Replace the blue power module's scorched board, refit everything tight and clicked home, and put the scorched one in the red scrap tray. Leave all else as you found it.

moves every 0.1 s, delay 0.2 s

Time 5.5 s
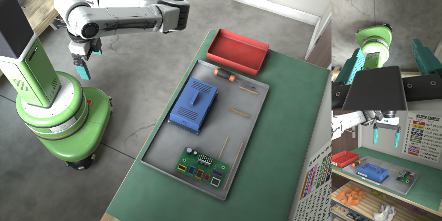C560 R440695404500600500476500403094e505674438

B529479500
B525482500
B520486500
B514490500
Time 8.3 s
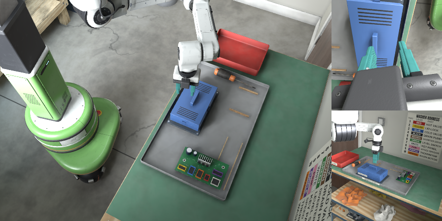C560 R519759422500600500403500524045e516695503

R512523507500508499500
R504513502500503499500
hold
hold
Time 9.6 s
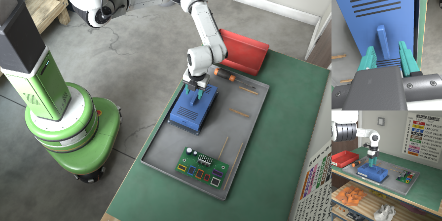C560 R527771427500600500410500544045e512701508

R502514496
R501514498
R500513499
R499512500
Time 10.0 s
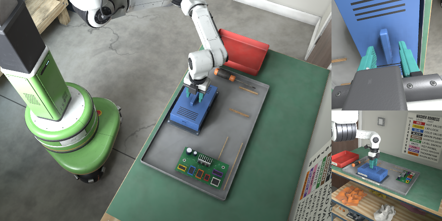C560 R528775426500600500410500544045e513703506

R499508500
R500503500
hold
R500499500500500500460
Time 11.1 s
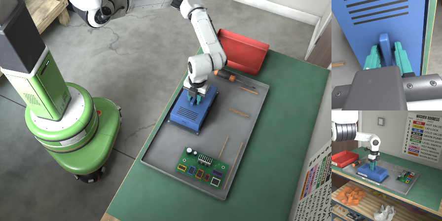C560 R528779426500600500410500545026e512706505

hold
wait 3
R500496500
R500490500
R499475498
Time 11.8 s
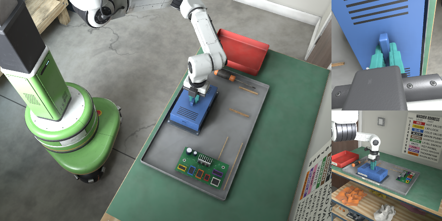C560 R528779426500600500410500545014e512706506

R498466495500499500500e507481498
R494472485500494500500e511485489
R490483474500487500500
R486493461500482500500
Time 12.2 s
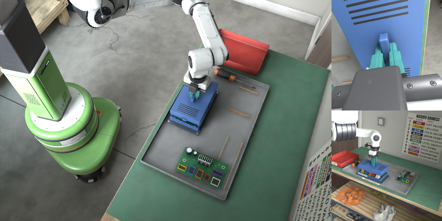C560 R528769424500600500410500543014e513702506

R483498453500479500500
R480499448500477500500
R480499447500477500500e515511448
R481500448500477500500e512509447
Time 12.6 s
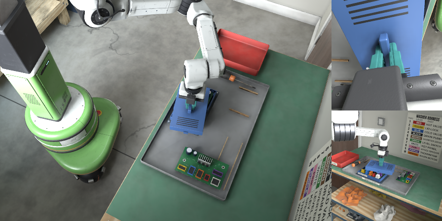C560 R521767407500600500401500517014e520703492

R481499448499477500500e508508447
R480499448499476500500
R480499447500476500500
R481500448500477500500
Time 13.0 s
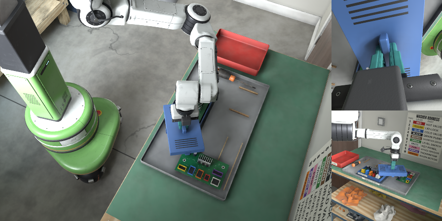C560 R513766385500600500401500483014e525708470

R481499448499477500500e495504446
R481499448499477500500e492502447
R481499448500477500500e488503447
R480500448500477500500e485501447
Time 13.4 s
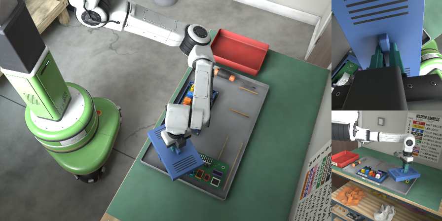C560 R505767363499600500413500451014e524711446

R481500448499476499500e483499449
R481499448499476499500e480497450
R482500451499478500500e478497453
R486505461499482500500
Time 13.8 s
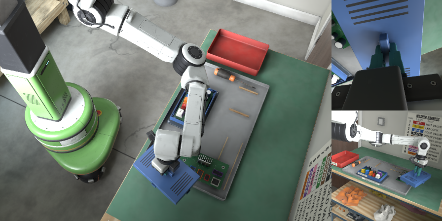C560 R497767341500600501435500424014e518711424

R492512474499487500500
R496521486
R498528493
R500532498500500499500
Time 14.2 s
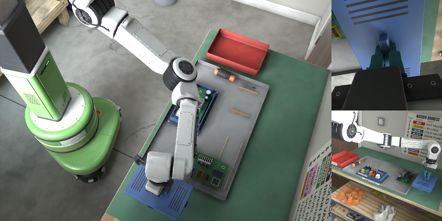C560 R491771326499600500455500411014e510712408

R500531500
R500525500
R500517500e497505500
R500508500e500500501
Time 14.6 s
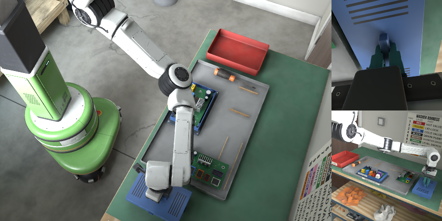C560 R491784325500600500455500411014e506717406

R500502500
hold
hold
R500500501500500500522
hold
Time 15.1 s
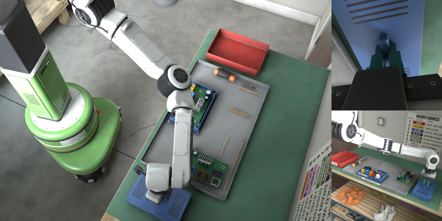C560 R491787325500600500455500411014e505719406

hold
R500500500
hold
hold
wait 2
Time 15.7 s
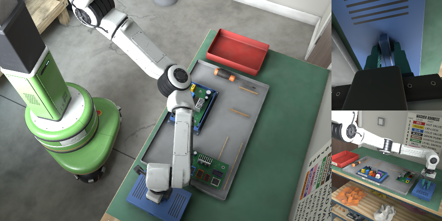C560 R491787325500600500455500411032e505719406

R501490501
R503473502
R508468506
R516479513
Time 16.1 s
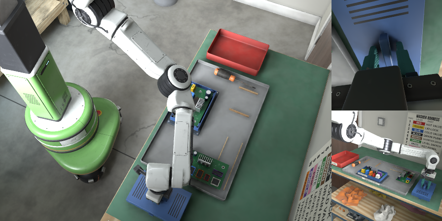C560 R491786326500600500455500411036e505718407

R527491522501499500500
R538497530e519498532
R544499536e520498537
R547500538e518500538
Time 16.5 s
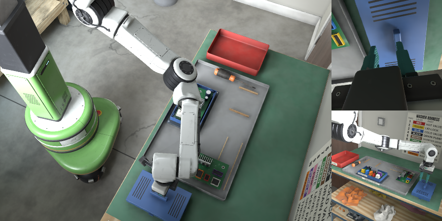C560 R498777331500600500455500411036e511715412

R546500537501499500500e515499537
R546500537e513498535
R545500536e511497533
R543502534e509498530
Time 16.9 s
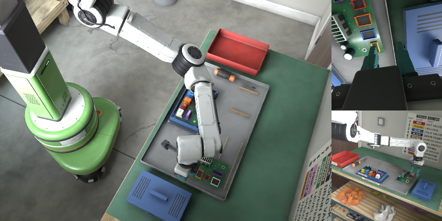C560 R517777346500600501456501410036e518715428

R533508526500499500500
R518517515
R506518506
R501510501
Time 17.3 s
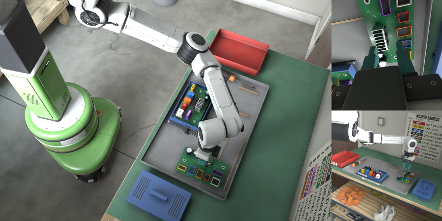C560 R534778360500600501457501410036e522715441

R500502500
hold
hold
R499502500
R499506500499500499500
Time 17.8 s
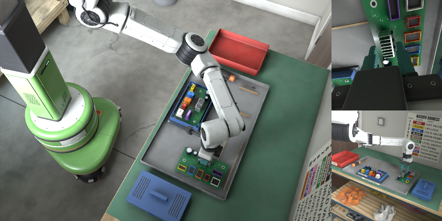C560 R536783361500600501457501410036e521717442

R499511501
R500512501
R500509500
hold
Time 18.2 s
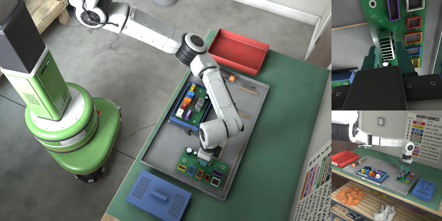C560 R536785361501600500457500410036e521718442

hold
R499499500500500500464
hold
hold
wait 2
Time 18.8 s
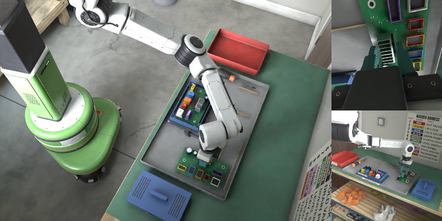C560 R536788361501600500457500410036e520720442

hold
hold
hold
hold
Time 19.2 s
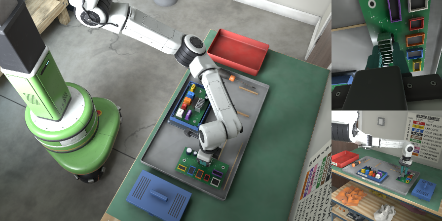C560 R536788361501600500457500410024e520720442

hold
R498491501
R496484502500502500500
R495486502500512500500e505490504
R494493502500524500500
R494497502500530500500
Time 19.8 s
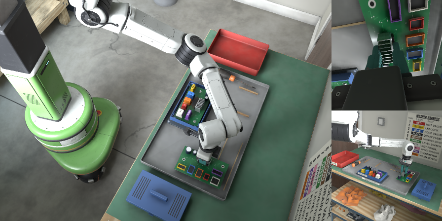C560 R535785362501600500456501410024e521719443

R492498502500531500500
R491498502500531500500
R491499503501531501500e502495503
R492499503501531501500e503493502
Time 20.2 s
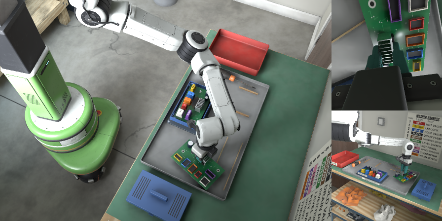C560 R532783363501600500425501434024e522716444

R491499503500531500500e503494503
R491499503500531500500e502495504
R491499504500531500500e502495503
R492499503500531501500e502495502
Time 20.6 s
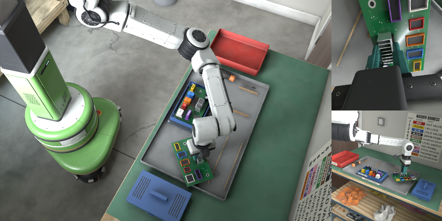C560 R528783364501600500403501474024e523714445

R492500503500530501500e502496501
R493500502500530500500
R493502502500528500500
R494508502501518500500
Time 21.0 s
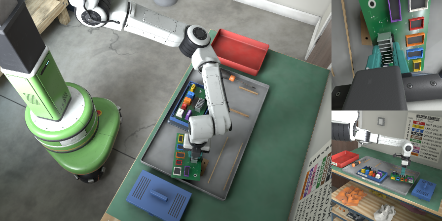C560 R525783365500600500402500519024e524712447

R495514501
R497514501500501500500
R499511501
hold
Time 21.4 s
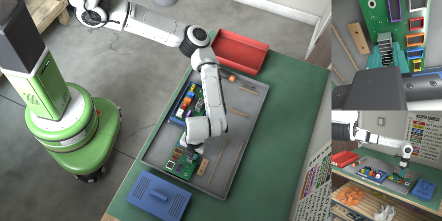C560 R523787366500600501411500545024e523713447

hold
hold
R500500500500500500514
R500500500500500500512
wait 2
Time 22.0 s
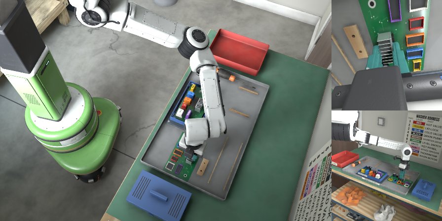C560 R523790366500600500411500545024e523715447

hold
R499500500
R499491500
R500474500e506485501
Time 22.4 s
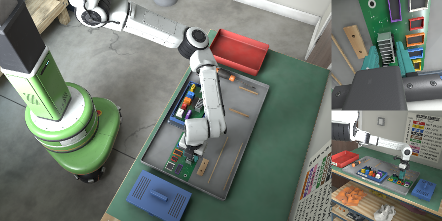C560 R522790366500600500410500545036e523715447

R501467503e508481505
R501473509
R501484521500500500485
R502492537
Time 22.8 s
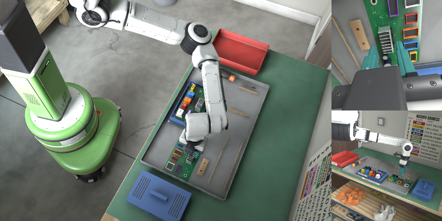C560 R522780367501600500411500545036e525710448

R503497548
R504499552e497497550
R503500552e495494550
R503500552
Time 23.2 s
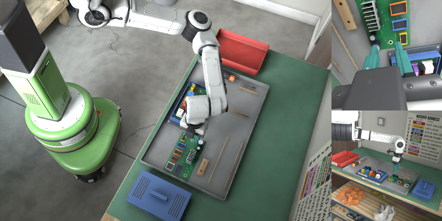C560 R524777383501600500410501544027e525709462

R503500552
R503499552
R503499552
R504499552e480492547
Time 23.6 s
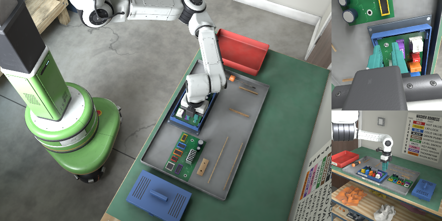C560 R525777405501600500410501545021e522707484

R504499552e478489546
R503499552500500501500e475489544
R503500551
R503501548
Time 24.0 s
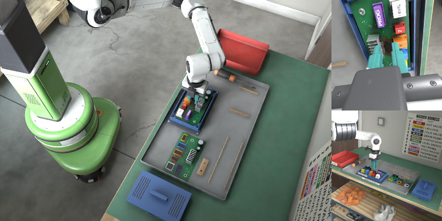C560 R526777427501600500411501545021e513704505

R502505537
R502510522
R501511508
R500506502
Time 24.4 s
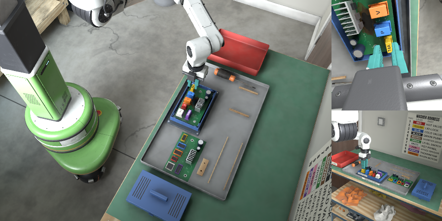C560 R528778444500600499411500545021e502701520

hold
hold
R500503500
R500508500
R499512500
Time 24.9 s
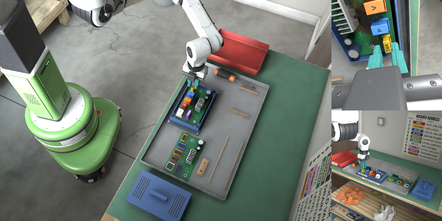C560 R528780446500600500410500545021e500703521

R499513500
R500509500
hold
hold
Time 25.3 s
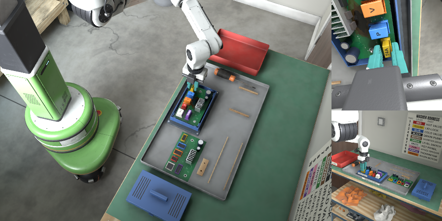C560 R528785446500600500411500545021e500705521

R500499500500500500479
hold
R500500500
hold
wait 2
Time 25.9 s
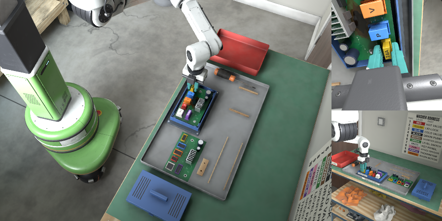C560 R528786446500600500411500545017e500706521

hold
hold
R500483499
R500468498
R498468494e508481498
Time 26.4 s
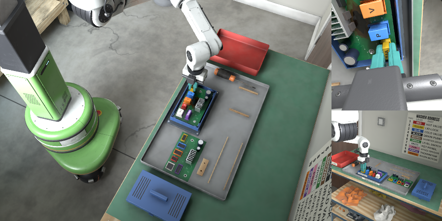C560 R528786446500600500411500545011e500706521

R496481485
R494491470
R492496457
R491499451
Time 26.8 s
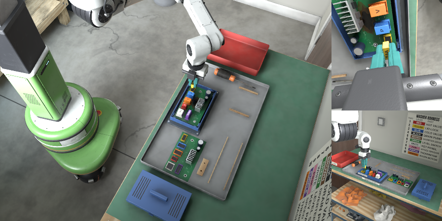C560 R527775443500600500411500545011e503700520

R490500450
R489500450e525507455
R490500450e523505453
R491499450e519507452
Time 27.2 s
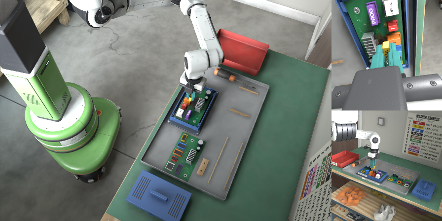C560 R523774423500600500411500545011e513704504

R490500450e516507451
R490502451e513506452
R491504455e509507455
R494511469e504508469
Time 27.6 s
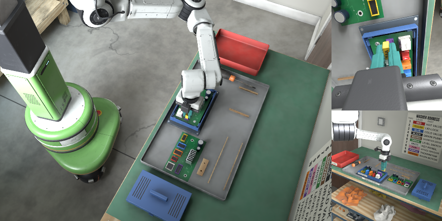C560 R519774402500600500410500545011e522706484

R497520484
R499526495
R499527499
R500518501
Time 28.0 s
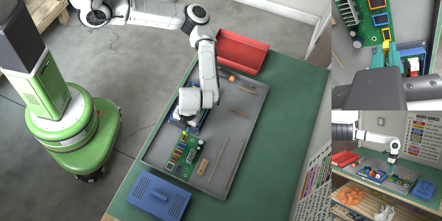C560 R517779389500600500410500545011e524710470

hold
R500500500
hold
hold
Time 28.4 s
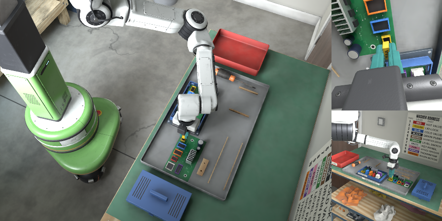C560 R517787388500600500411500545011e523714470

R500501500
R500502500500501501500
R499505500
R499508500
R500510500
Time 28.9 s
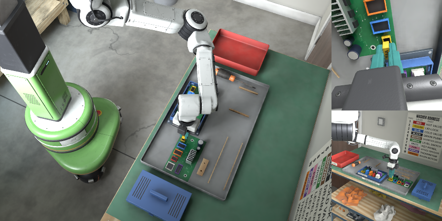C560 R517787388499600500411499545011e523714470

R500509500
hold
hold
hold
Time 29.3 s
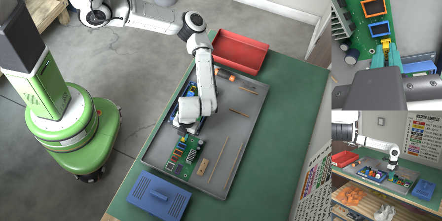C560 R516791388499600500411499546011e522716469

R500500500500500500514
R500500500500500500510
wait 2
R500496500
R500481500
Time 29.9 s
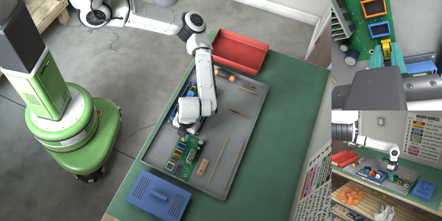C560 R516791388499600500411499545022e522717469

R500466501e507481503
R500466505
R502475511500500500516
R505486528
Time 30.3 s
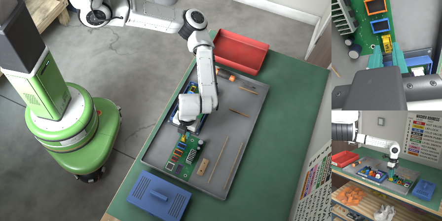C560 R516784388499600500411499545021e523713470

R507494544500499500500
R509498553e487492552
R509499554e484490552
R509499555501500500500e480491551
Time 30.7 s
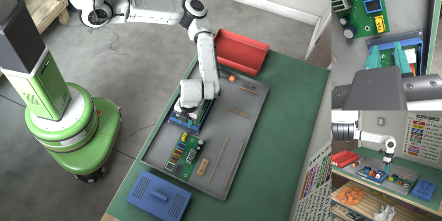C560 R518777399499600500411500545032e522709482

R509499555e477490549
R509500553e475489546
R508502547
R506507531
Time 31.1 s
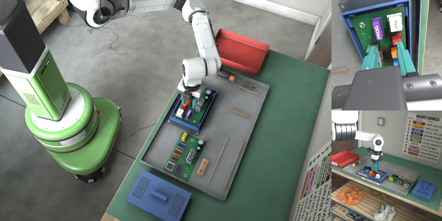C560 R522777422500600500410500545037e514704503

R503511514
R501509504
hold
hold
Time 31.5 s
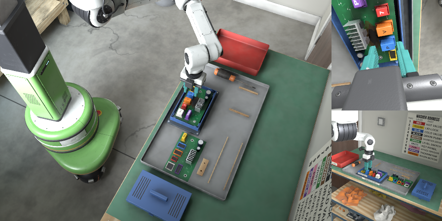C560 R525779436499600500411500545037e506703515

hold
R500504500
R499509500
R499513500
R500513500
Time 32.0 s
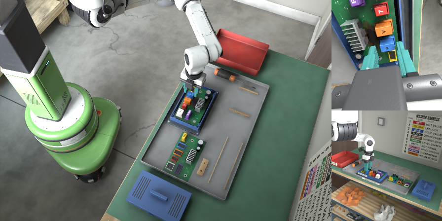C560 R525781436499600500410499545037e506704515

R500508500
R500503500
R500500500
R500500500500500499463
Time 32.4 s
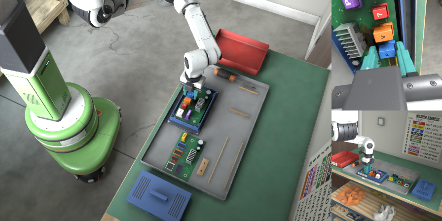C560 R525786436499600500410499545037e505707514

hold
hold
hold
hold
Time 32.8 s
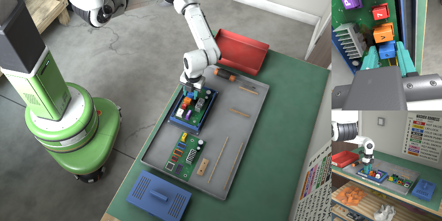C560 R525786436500600500410500545037e505707514

hold
hold
hold
R500482499
R500467498
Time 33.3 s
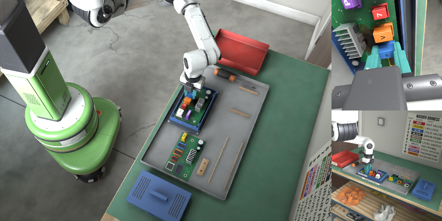C560 R525786436500600500410500545027e505707514

R498468492
R496481484e513490487
R493491468500500501500
R491497455
